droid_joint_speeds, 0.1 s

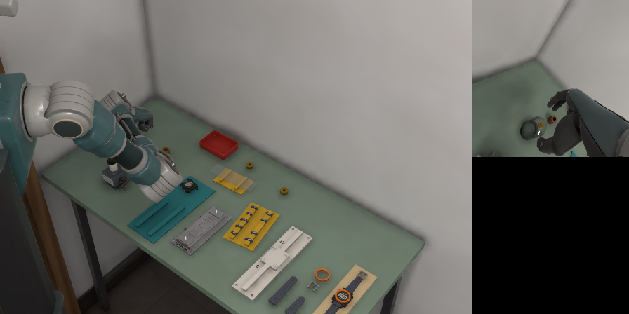R joints 12 28 -26 97 -1 -75 60, 533 -227 918, 0 1 -100, 86 -51 0, 62, tips 15 8 124, 24 85 125, 6 86 126, -10 40 66, -21 40 59. Torso joints 896. Base. Camera -1029 -466 2241, 73 -3 -68, -6 -100 -2

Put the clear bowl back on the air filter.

[0.00, 0.08, -0.13, -0.09, 0.02, 0.13, 0.14, 0.35, 0.000, 0.000, 0.000, 0.000, 0.000, 0.000, 0.000, 0.000, 0.000, 0.000, 0.000, 0.000, 0.000, 0.000, 0.000, -0.007, 0.000, 0.000, 0.00]
